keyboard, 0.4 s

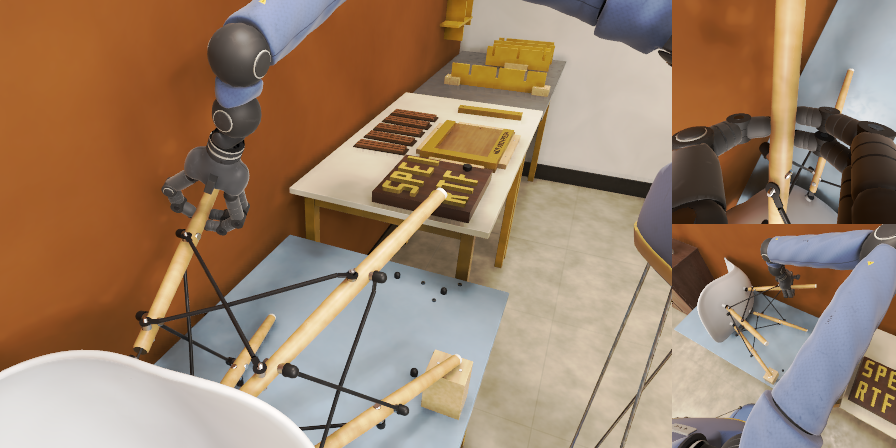R -259 511 871, -39 88 26, 91 41 -3, 20, tips 0 -23 158, 15 19 160, -15 20 160. Base. Camera 889, 0 51 86, 100 0 0

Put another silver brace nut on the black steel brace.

> a4 r1 s6 x15
